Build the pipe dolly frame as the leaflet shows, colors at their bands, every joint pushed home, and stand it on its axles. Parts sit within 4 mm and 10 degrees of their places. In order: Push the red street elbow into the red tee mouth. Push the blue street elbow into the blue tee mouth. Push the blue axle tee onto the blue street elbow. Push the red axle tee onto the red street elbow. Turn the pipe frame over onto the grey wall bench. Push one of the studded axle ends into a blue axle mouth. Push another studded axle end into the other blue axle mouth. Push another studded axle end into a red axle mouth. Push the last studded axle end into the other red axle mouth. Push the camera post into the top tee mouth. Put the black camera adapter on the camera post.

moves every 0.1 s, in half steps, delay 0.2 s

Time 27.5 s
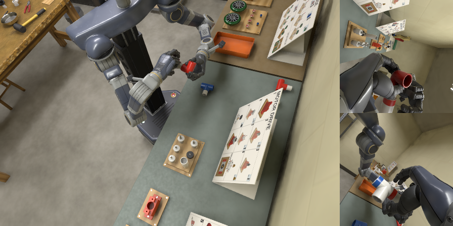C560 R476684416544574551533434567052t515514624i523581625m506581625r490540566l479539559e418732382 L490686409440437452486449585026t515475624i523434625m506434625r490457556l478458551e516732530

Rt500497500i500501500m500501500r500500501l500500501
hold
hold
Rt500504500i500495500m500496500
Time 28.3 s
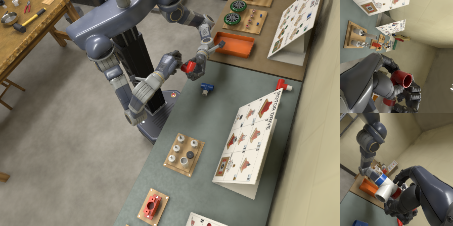C560 R476686417544574551533434567042t515518624i523575625m506576625r490540566l479539560e417733383 L490686409440437452486449585026t515475624i523434625m506434625r490457556l478458551e516732530

Ri500499500m500495500
Rt499504500i500501500m501495500
Rt499504500m501495500
Rt500504500m501500500
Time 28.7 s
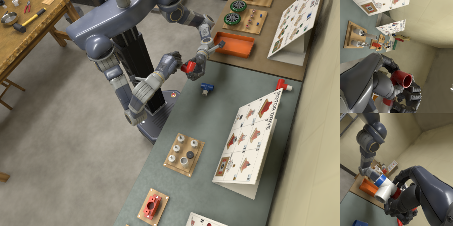C560 R476686417544574551533434567034t515522624i524573626m506570625r490540566l479539560e417733383 L490686409440437452486449585026t514475624i523434625m506434625r490457556l478458551e516732530

Rt500499500i500499500m500499500 L497498501
Rt501511498i500493499m499493498r500500499l500500499
Rt502523493i499487497m499487495r500500497l500500497
Rt503532488i498484495m499484493l501500497
Rt503530489i498485496r500500497
